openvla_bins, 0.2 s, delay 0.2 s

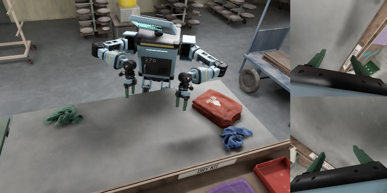R -107 -16 1425, -2 94 35, 36 -32 88, 89. L 249 75 1390, -9 97 20, 39 22 -89, 80. Base. Camera 2004, 3 -75 -66

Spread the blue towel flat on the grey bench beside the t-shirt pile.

125 128 129 128 140 129 196 148 141 127 123 102 122 167 128 128 128
